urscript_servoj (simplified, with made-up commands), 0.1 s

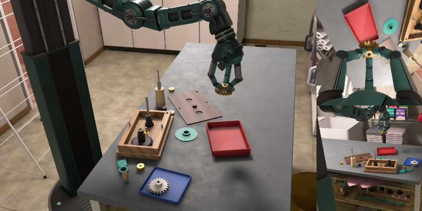R joints -16 59 44 -12 -71 -155, 681 162 220, -9 6 -99, -99 13 10, 18, tips 0 -17 152, 15 9 152, -15 9 152. Torso joints 759. Base. Camera 1213 -666 747, -61 59 -52, 73 68 -7
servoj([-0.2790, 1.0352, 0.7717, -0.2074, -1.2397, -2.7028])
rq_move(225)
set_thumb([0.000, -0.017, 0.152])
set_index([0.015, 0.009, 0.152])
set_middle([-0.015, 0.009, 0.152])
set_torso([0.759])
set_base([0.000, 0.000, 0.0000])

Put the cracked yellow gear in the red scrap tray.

servoj([-0.2791, 1.0358, 0.7893, -0.2061, -1.2560, -2.7064])
rq_move(250)
set_thumb([0.000, -0.007, 0.147])
set_index([0.005, 0.000, 0.146])
set_middle([-0.005, 0.000, 0.146])
set_torso([0.737])
